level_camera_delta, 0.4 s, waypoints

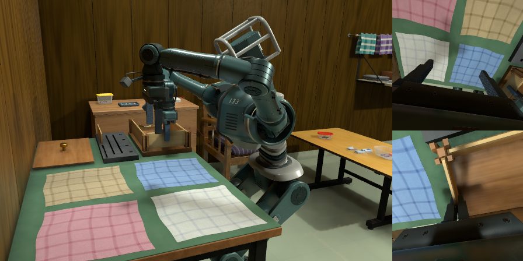R -117 388 1302, -1 100 0, -36 0 93, 5. L -124 242 949, 0 100 0, -34 0 94, 110. Base. Camera 458, 0 26 97, 100 -2 0

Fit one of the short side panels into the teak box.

R501511501500500500495 L500500500 B500500500
